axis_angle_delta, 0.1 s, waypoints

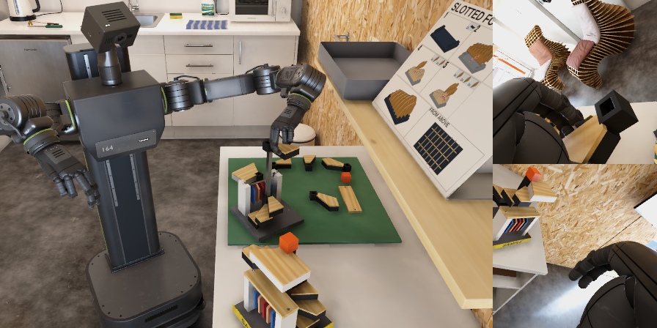R 552 -196 1081, 13 6 -99, 90 42 14, 60, tips 12 3 105, 20 75 105, 6 76 105, -9 34 55, -18 33 50. L 529 316 1040, 15 -9 -98, -28 95 -13, 29, tips 12 -12 104, 20 -52 105, 4 -55 105, -8 -36 47, -19 -36 43. Base. Camera 1266 -238 1561, -73 44 -53, 51 86 1

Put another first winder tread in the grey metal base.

right position: 0.1 -0.1 0.0; rotation: 0.57 0.66 -0.50 0.7; gripper: 6.0; thumb: 0.0 0.1 0.0; index: 0.0 0.0 0.0; middle: 0.0 0.0 0.0; ring: 0.0 0.0 0.0; little: 0.1 0.0 -0.1
left position: -1.5 1.6 -0.4; rotation: 0.09 0.09 -0.99 5.4; gripper: 1.4; thumb: 0.1 -2.3 -0.4; index: -0.1 0.7 -0.2; middle: 0.0 1.2 -0.5; ring: 0.0 0.1 0.1; little: 0.1 0.1 0.1
base: 0.0 0.0 0.0
